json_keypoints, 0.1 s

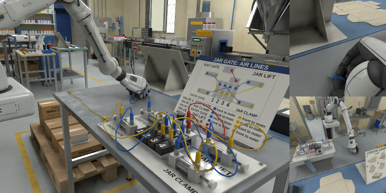R 831 157 -2, 44 37 -82, 65 -76 1, 0, tips 25 51 154, 26 79 156, 9 62 102, -14 57 91, -30 56 82. Base. Camera -2 -849 390, 63 72 -29, 76 -65 2
{"arm": {"points": [778.9, 113.0, 96.7, 824.6, 164.9, -1.9, 837.7, 149.7, -1.7], "thumb": [25.0, 51.4, 153.6], "index": [26.1, 78.6, 155.6], "middle": [9.3, 62.0, 101.6], "ring": [-14.1, 57.1, 90.8], "little": [-30.0, 56.1, 82.1]}, "base": [0.0, 0.0, 0.000]}

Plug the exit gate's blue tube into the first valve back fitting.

{"arm": {"points": [778.6, 112.6, 97.4, 824.3, 164.5, -1.3, 837.6, 149.1, -1.1], "thumb": [27.0, 69.3, 144.7], "index": [30.1, 60.7, 145.8], "middle": [9.3, 62.0, 97.3], "ring": [-14.1, 57.1, 86.9], "little": [-29.1, 57.1, 78.1]}}
